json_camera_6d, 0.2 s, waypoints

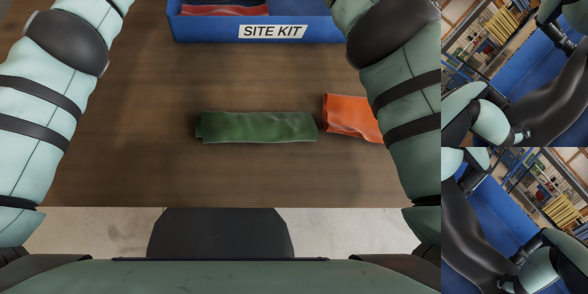R 63 -460 461, -5 20 98, -8 -98 20, 4, tips 14 19 104, 17 35 103, 6 36 105. L -61 -458 460, 5 20 98, -8 98 -20, 2, tips 12 -23 104, 18 -37 104, 3 -37 105. Base. Head 0 55. Camera 339, 0 -31 -95
{"right": {"position": [0.063, -0.460, 0.461], "rotation": [-0.995, 0.072, -0.064, -0.083, -0.977, 0.198], "gripper": 0.004, "thumb": [0.014, 0.019, 0.104], "index": [0.017, 0.035, 0.103], "middle": [0.006, 0.036, 0.105]}, "left": {"position": [-0.061, -0.458, 0.460], "rotation": [0.996, 0.067, -0.065, -0.079, 0.977, -0.199], "gripper": 0.002, "thumb": [0.012, -0.023, 0.104], "index": [0.018, -0.037, 0.104], "middle": [0.003, -0.037, 0.105]}, "base": [0.000, 0.000, 0.000], "head": [0.000, 0.959]}

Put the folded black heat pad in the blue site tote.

{"right": {"position": [0.063, -0.456, 0.473], "rotation": [-0.995, 0.071, -0.065, -0.083, -0.975, 0.208], "gripper": 0.000, "thumb": [0.014, 0.034, 0.101], "index": [0.016, 0.028, 0.099], "middle": [0.004, 0.032, 0.102]}, "left": {"position": [-0.060, -0.454, 0.472], "rotation": [0.996, 0.068, -0.064, -0.079, 0.976, -0.201], "gripper": 0.000, "thumb": [0.015, -0.039, 0.099], "index": [0.016, -0.027, 0.099], "middle": [0.004, -0.033, 0.102]}, "base": [0.000, 0.000, 0.000], "head": [0.000, 0.959]}
